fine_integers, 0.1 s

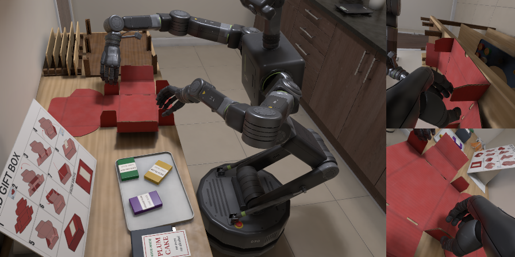R 657 -114 84, 12 0 -99, 1 100 0, 29, tips 15 25 124, 21 68 125, 4 69 125, -13 69 122, -28 71 109. L 462 104 75, 67 -1 -74, 1 100 0, 27, tips 15 -26 124, 21 -66 126, 4 -68 125, -12 -69 121, -28 -71 109. Base. Camera 559 1152 853, -16 -76 -63, -99 14 7
65720,-11356,8363,126,30189,23,2853,1488,2504,12436,2083,6829,12546,435,6884,12526,-1282,6890,12175,-2755,7124,10913,46223,10401,7487,128,24109,-40,2653,1547,-2560,12431,2075,-6598,12590,390,-6827,12546,-1218,-6929,12141,-2753,-7076,10919,0,0,0

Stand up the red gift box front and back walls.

65769,-11340,7033,122,30172,17,2084,1488,2904,12436,2083,6329,12546,435,6384,12526,-1278,6411,12178,-2755,6624,10913,46245,10419,6172,130,24096,-56,1798,1547,-2960,12431,2075,-5898,12590,390,-6327,12546,-1218,-6429,12141,-2753,-6576,10919,5,-2,-3
